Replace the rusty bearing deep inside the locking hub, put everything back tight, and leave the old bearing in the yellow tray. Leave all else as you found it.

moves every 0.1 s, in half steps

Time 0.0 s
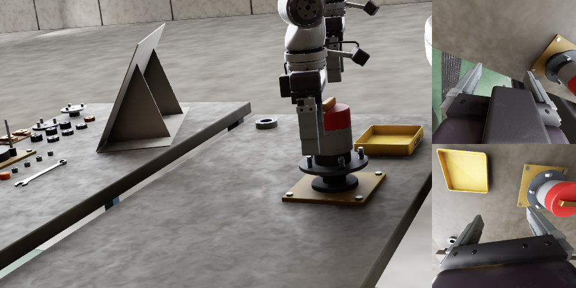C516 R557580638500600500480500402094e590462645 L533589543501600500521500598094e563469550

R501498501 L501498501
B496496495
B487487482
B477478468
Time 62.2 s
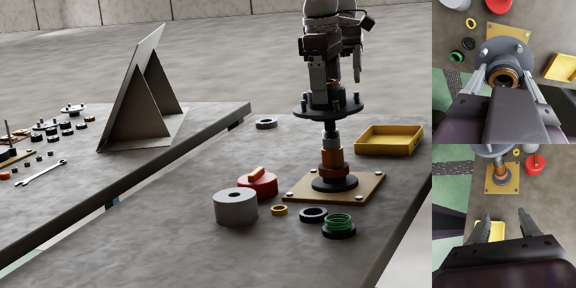C516 R561586655484577438403500525060e596478682 L546581599501600500545500589074e581465586

R503498497 L456464432
R497500482 L445492414
R492500461 L440502407500498503500
R485498436 L442510406
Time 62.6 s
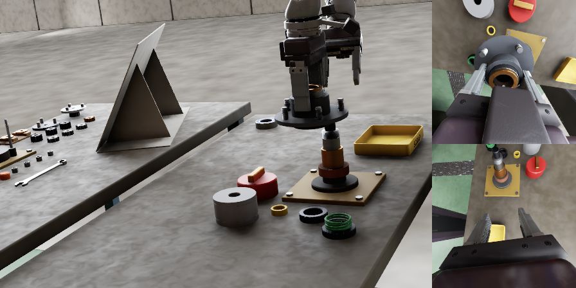C516 R560586650484577438403500525060e595478679 L535582581501600500544499590074e576466577

R481496416 L442508406
R477498402 L443510404
R477498399 L445510408
R477498397 L447514415
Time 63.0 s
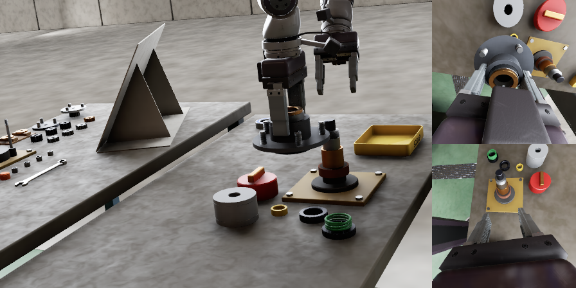C516 R555586629484577438403500525060e592478666 L523587562501600501544499590074e567473567

R477498397 L448516420
R477498397 L456522426
R476498401 L461528436
R479500412 L467536447
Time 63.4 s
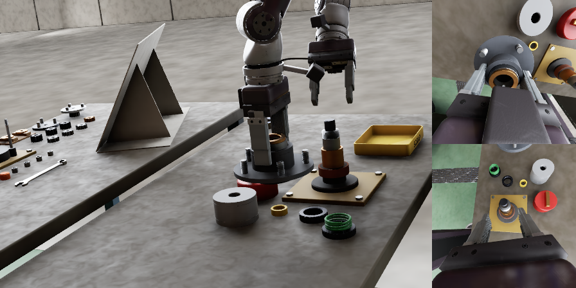C516 R549587608484577438403500525060e590480652 L514595548501600501544499590074e559482558

R483504426 L470542452
R490508454 L476548463
R496510475499500501500 L483552471
R501506493 L490554484
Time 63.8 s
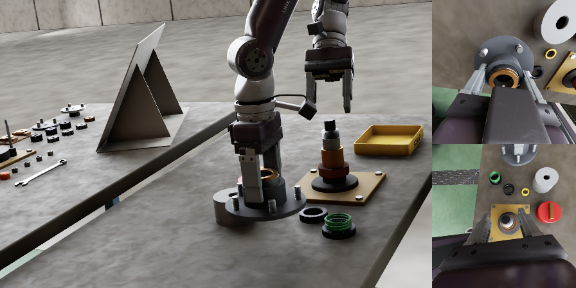C516 R547589598484577438403500525060e589483644 L510609540500600501544499590074e553494552

L495550490499500501500
L500542497
L500528500
L501518501
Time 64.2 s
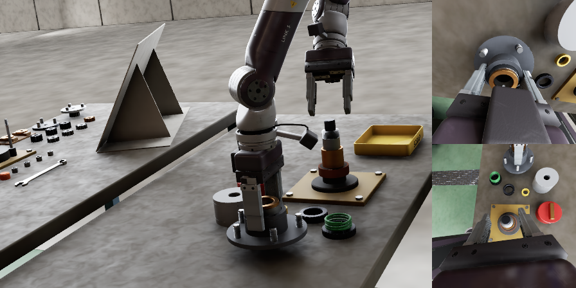C516 R547589598484577438403500525060e589483644 L509620539500600500544500590074e550505550

L500508503
hold
L503488503
hold
hold
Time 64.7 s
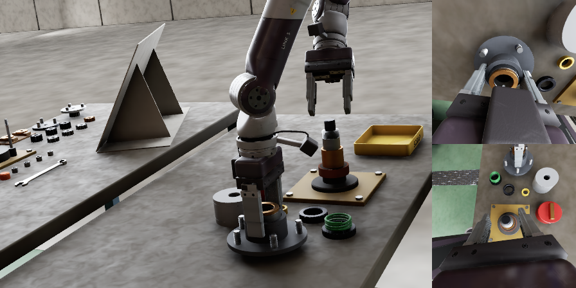C516 R547589598484577438403500525060e588483644 L509622539500600500544500590074e549507550

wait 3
R504496504 L503484503
hold
L503484503
hold
hold
R503512503
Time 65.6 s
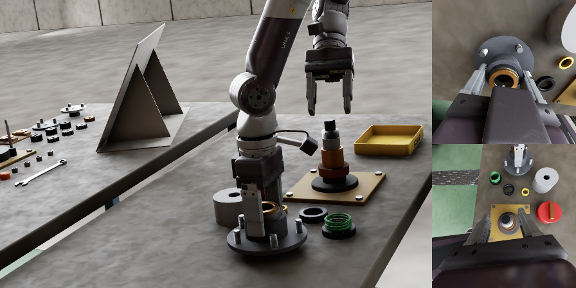C516 R547589599484577438403500525060e589483644 L509622540500600500544500590074e549507551

R503530503
R503554503
R503566503
R504570504
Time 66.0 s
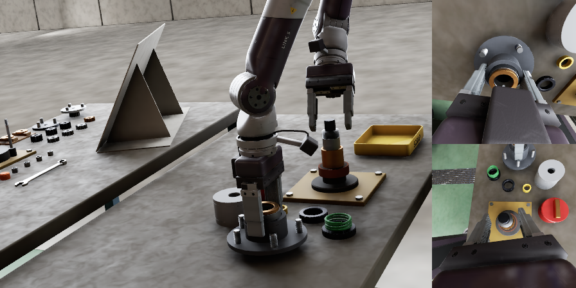C516 R547599599484577438403500525060e585492643 L509622540500600500544500590074e549507551

R504562504
R504546504
R506528502
R504512501
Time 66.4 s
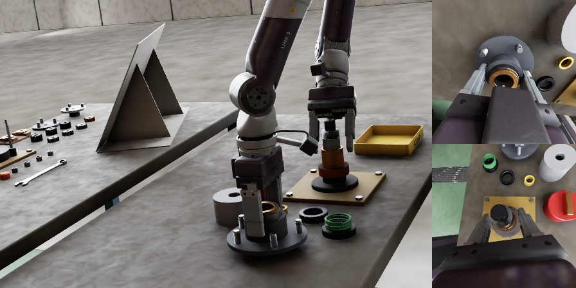C516 R546609599484577438403500525060e582501643 L509622540500600500544500590074e549507551

hold
R503498503
R503498503500500500472
hold
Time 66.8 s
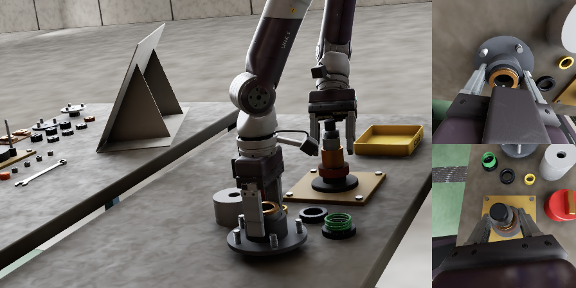C516 R547610599484577438403500525048e581502643 L509622540500600500544500590074e549507551

hold
hold
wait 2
R504492501
R504484501
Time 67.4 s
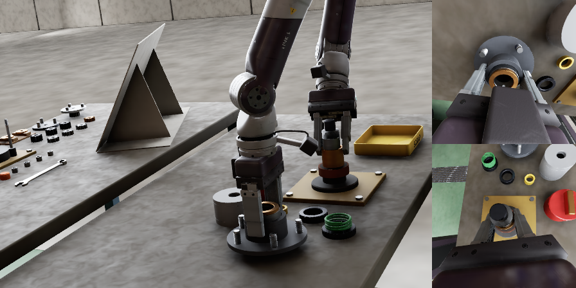C516 R547610599484577438403500525043e581501643 L509622540500600500544500590074e549507551

R503468503
R503452503
R504430501
R504414501
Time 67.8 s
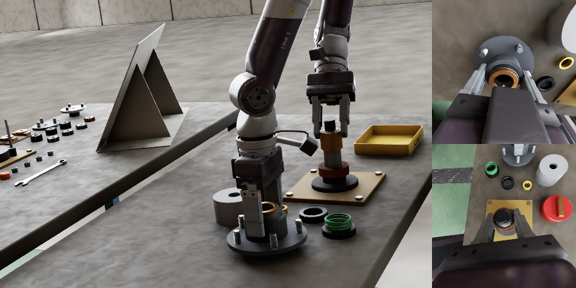C516 R546599599484577438403500525043e584494643 L509622540500600500544500590074e549507550

R504404501
R506408508
R518428537499506501500
R531456573499514501500
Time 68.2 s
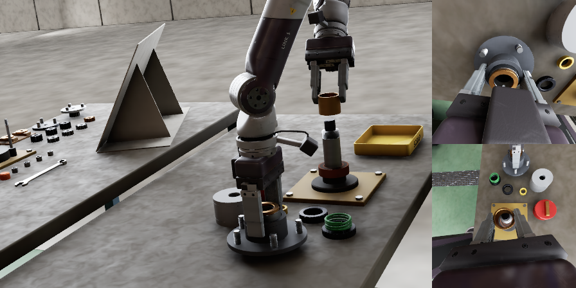C516 R548583604481577439404499528043e592479647 L509622539500600500544500590074e549507551

R543488597499520499500
R545514604499520499500
R541548592501518499500
R536574574501516499500
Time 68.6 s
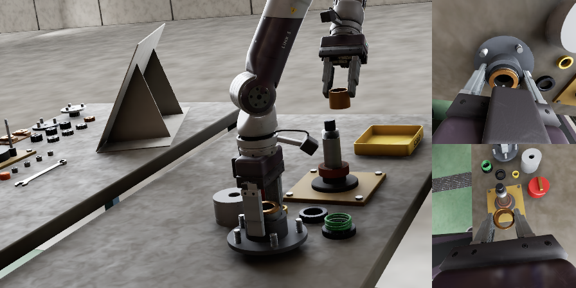C516 R556588623474576441409500541043e595477658 L509622540500600500544500590074e549507551

R526596552500512500500e458576532
R519606536501508501500
R511608523
R509602514
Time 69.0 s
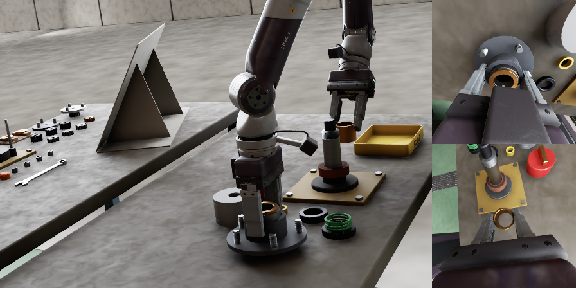C516 R558610629471577443411500545043e587494663 L509622540500600500544500590074e549507550

R507586507
R507564504
R506544502
R506528502
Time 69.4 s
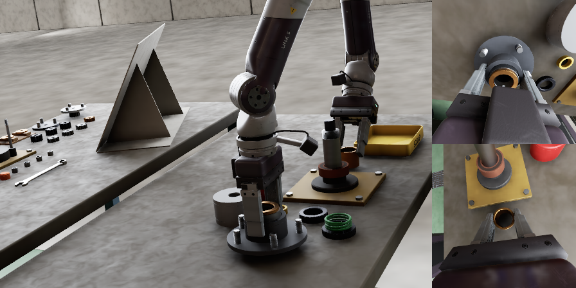C516 R558623630471577443411500545043e583509664 L509622540500600500544500590074e549507550

R503512503
hold
hold
hold
R504500501500500500517
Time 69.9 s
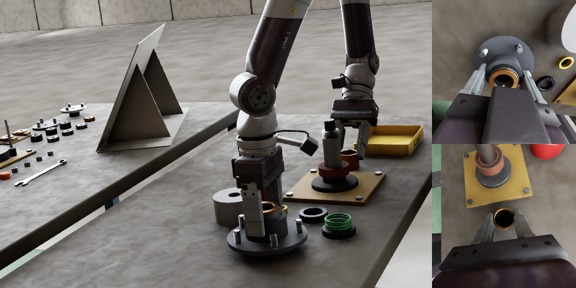C516 R558624630471577443411500545043e583511664 L509622540500600500544500590074e549507550

hold
hold
hold
R503486503
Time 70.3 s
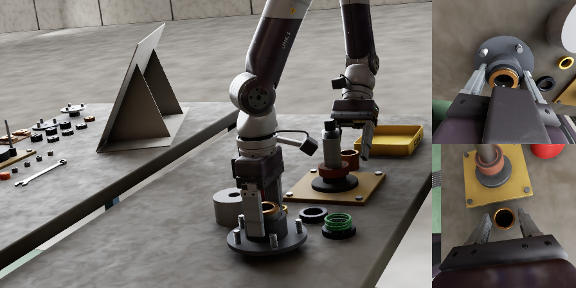C516 R559624630471577443411500545060e583511664 L509622540500600500544500590074e549507550

R503468503
R500444494499498501500
R495420485499494501500
R484420464500484500518
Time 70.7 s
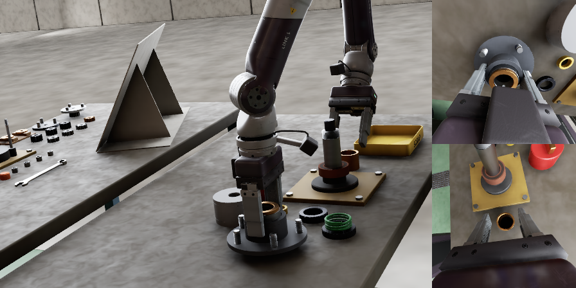C516 R558614628471577442410500544060e585501663 L509622540500600500544500590074e549507550

R471442437500472500500
R462482416499470499500
R465520410499478499500
R472540417500488500500
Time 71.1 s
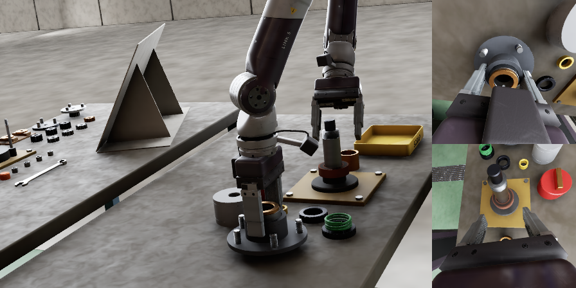C516 R550609613483577438404500527078e582498652 L509622539500600500544500590074e549507550

R483548429499494501500
R491542444
R493530462
R496518478
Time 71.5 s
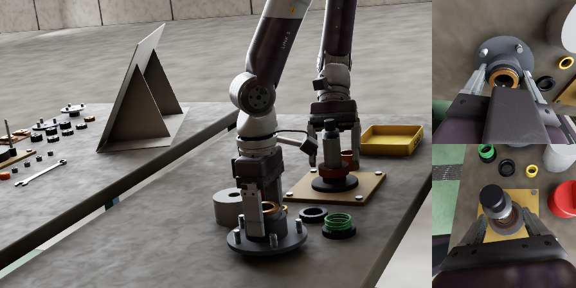C516 R547618600485577438403500524078e580508643 L509622540500600500544500590074e549507551

hold
hold
hold
R504498501500500500472
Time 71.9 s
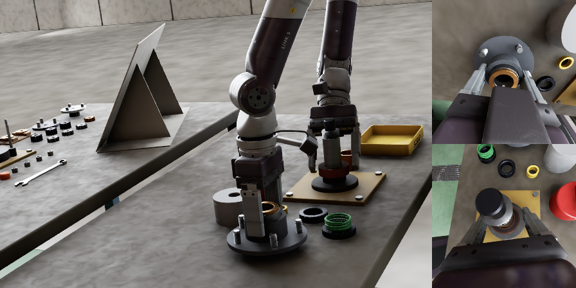C516 R547619599484577438403500525078e580509642 L509622540500600500544500590074e549507551

hold
hold
hold
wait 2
R503492503
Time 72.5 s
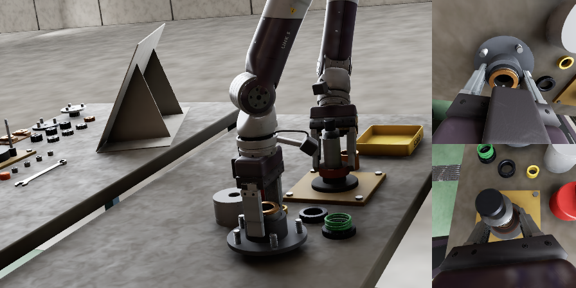C516 R547619599484577438403500525060e580509642 L509622540500600500544500590074e549507551

R503484503
R503468503
R504452501
R504428501
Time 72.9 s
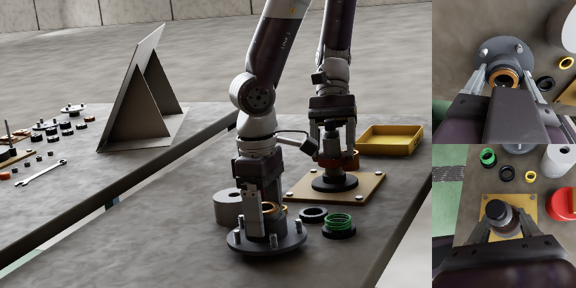C516 R547612599484577438403500525060e581504643 L509622540500600500544500590074e549507551

R504412501
R503404503
R504404504
R514410518499504501500
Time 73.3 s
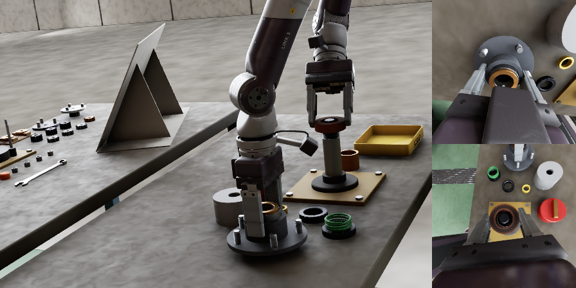C516 R547593599484577438403500525060e586489644 L509622539500600500544500590074e549507551

R528426535499510501500
R545458561500516500500
R560490583499522499500
R568512595499524499500
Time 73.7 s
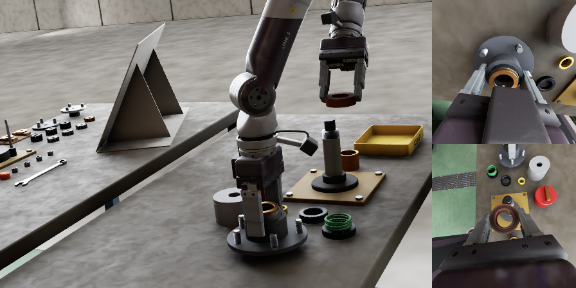C516 R554586611477576440407500536060e595478651 L509622539500600500544500590074e549507551

R568520595500524500500e519500551
R568522595501526499500
R567522594501526499500
R570524596500526500500
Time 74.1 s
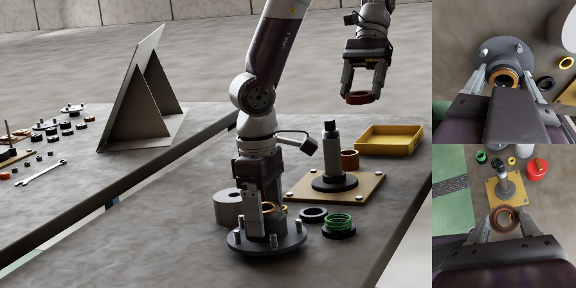C516 R569591632466576445416500554060e600478663 L509622539500600500544500590074e549507550

R570524596500526500500
R568530595501524499500
R564538591503524500500
R562552584501524499500
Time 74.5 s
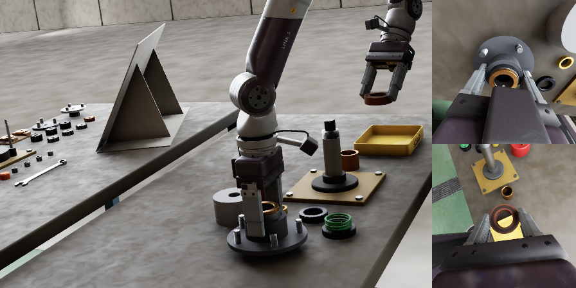C516 R581598651456576452426500568060e605484679 L509622540500600500544500590074e549507550

R556562576500520500500
R542568558500516500500
R529566536501510499500
R518554519
